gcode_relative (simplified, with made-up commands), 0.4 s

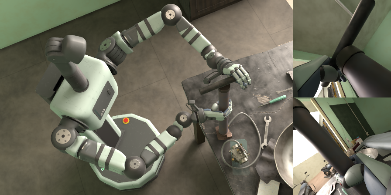R 608 205 1175, 31 95 -3, 95 -30 6, 0, tips 13 28 102, 19 44 103, 3 36 100, -10 42 100. L 656 205 1362, 84 -54 -9, -8 3 -100, 0, tips 11 -53 97, 17 -37 101, 4 -30 100, -9 -40 100. Camera 717 -360 2584, -28 30 -91, 90 41 -15

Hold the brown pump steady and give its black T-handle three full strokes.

T1 G91 G1 X0.3 Y-0.9 Z0.1
T2 G91 G1 X2.7 Y-3.0 Z-0.5
T2 M100 (index) 0.1 -2.4 1.3
T2 M100 (middle) -0.1 1.1 -1.0
